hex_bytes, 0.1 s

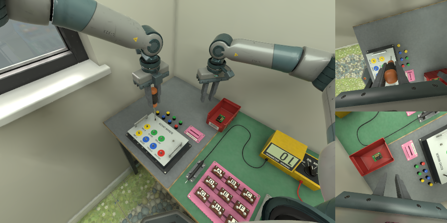R 190 506 524, 0 100 0, -98 0 -20, 30. L -59 454 450, 0 100 0, 76 0 65, 29. Base. Head -12 49. Camera 630, 0 75 66, 100 0 0

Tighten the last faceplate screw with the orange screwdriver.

800800800800800800C4B7FD7F68007FE7FBAC6FFF800800800800800
